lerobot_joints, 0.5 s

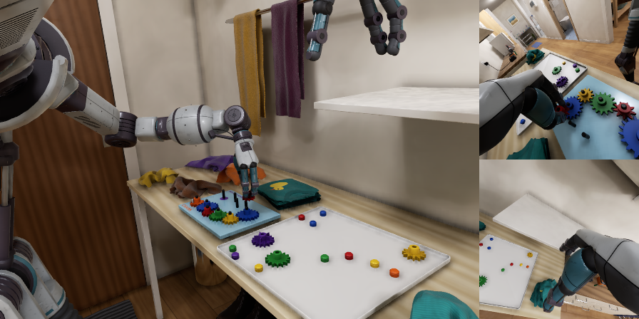R joints 127 78 -92 124 80 -80 48, 566 -352 525, 0 0 -100, 100 0 0, 119, tips 21 -14 152, 30 130 154, 6 130 155. L joints 49 48 -46 99 92 -75 -63, 586 196 102, 0 -3 -100, 10 99 -3, 12, tips 22 -42 153, 33 -73 154, 9 -75 154. Torso joints 548. Camera 165 -845 518, 35 90 -26, 92 -38 -8
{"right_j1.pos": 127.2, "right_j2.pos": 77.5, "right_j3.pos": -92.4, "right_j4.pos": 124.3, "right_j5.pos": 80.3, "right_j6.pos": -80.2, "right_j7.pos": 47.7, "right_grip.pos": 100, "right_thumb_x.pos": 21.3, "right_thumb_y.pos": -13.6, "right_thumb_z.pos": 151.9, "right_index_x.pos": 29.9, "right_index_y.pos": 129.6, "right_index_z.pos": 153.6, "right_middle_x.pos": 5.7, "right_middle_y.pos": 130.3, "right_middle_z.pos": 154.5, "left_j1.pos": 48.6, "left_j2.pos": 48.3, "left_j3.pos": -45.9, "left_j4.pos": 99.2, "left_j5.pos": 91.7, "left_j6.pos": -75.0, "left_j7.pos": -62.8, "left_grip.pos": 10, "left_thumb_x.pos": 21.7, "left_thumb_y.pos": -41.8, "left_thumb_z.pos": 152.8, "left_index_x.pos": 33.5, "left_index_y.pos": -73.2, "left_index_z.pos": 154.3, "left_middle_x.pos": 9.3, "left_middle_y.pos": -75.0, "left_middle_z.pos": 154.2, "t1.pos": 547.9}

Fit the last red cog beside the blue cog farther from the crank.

{"right_j1.pos": 127.3, "right_j2.pos": 77.5, "right_j3.pos": -92.3, "right_j4.pos": 124.3, "right_j5.pos": 80.3, "right_j6.pos": -80.3, "right_j7.pos": 47.7, "right_grip.pos": 100, "right_thumb_x.pos": 21.2, "right_thumb_y.pos": -13.5, "right_thumb_z.pos": 151.9, "right_index_x.pos": 30.0, "right_index_y.pos": 129.5, "right_index_z.pos": 153.6, "right_middle_x.pos": 5.7, "right_middle_y.pos": 130.2, "right_middle_z.pos": 154.5, "left_j1.pos": 47.8, "left_j2.pos": 49.9, "left_j3.pos": -44.9, "left_j4.pos": 98.2, "left_j5.pos": 93.0, "left_j6.pos": -75.3, "left_j7.pos": -65.2, "left_grip.pos": 0, "left_thumb_x.pos": 22.8, "left_thumb_y.pos": -52.1, "left_thumb_z.pos": 150.1, "left_index_x.pos": 32.5, "left_index_y.pos": -69.2, "left_index_z.pos": 153.2, "left_middle_x.pos": 9.0, "left_middle_y.pos": -69.5, "left_middle_z.pos": 152.1, "t1.pos": 547.8}
